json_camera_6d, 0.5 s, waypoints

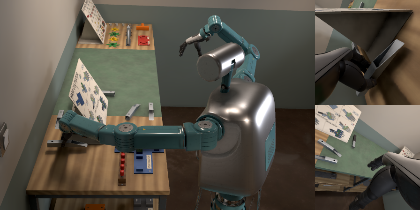R 180 -261 2117, -5 86 51, -89 -26 37, 96, tips 15 -12 123, 21 106 124, 4 106 125. L -435 174 1823, -38 81 45, 7 51 -86, 20, tips 16 -30 124, 24 -64 125, 7 -64 125. Base. Camera 1137, 5 -86 -50
{"right": {"position": [0.180, -0.261, 2.117], "rotation": [-0.452, 0.433, -0.780, -0.891, -0.265, 0.369], "gripper": 0.096, "thumb": [0.015, -0.012, 0.123], "index": [0.021, 0.106, 0.124], "middle": [0.004, 0.106, 0.125]}, "left": {"position": [-0.435, 0.174, 1.823], "rotation": [0.921, 0.298, 0.252, 0.071, 0.507, -0.859], "gripper": 0.020, "thumb": [0.016, -0.030, 0.124], "index": [0.024, -0.064, 0.125], "middle": [0.007, -0.064, 0.125]}, "base": [0.000, 0.000, 0.000]}

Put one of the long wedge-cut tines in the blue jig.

{"right": {"position": [0.180, -0.261, 2.117], "rotation": [-0.452, 0.433, -0.780, -0.891, -0.265, 0.369], "gripper": 0.096, "thumb": [0.015, -0.012, 0.123], "index": [0.021, 0.106, 0.124], "middle": [0.004, 0.106, 0.125]}, "left": {"position": [-0.407, 0.171, 1.724], "rotation": [0.913, 0.260, 0.314, 0.148, 0.508, -0.849], "gripper": 0.005, "thumb": [0.017, -0.046, 0.119], "index": [0.023, -0.056, 0.123], "middle": [0.006, -0.055, 0.122]}, "base": [0.000, 0.000, 0.000]}
